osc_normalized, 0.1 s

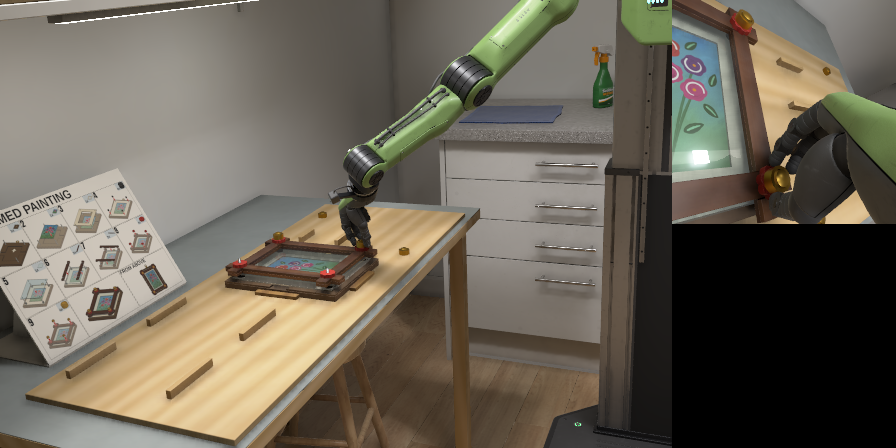R 326 -600 78, -16 15 -98, -67 -74 0, 23, tips 11 27 123, 26 63 125, 6 66 125, -10 43 56. Base. Camera 1850 88 648, -86 -42 -30, -42 91 -7

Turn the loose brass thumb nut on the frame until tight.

[0.000, 0.000, 0.000, 0.000, 0.000, 0.000, 0.25, 0.000, 0.000, 0.000, 0.000, 0.000, 0.000, 0.000, 0.000, 0.000, 0.000, -0.004, 0.014, 0.000, 0.000, 0.000]
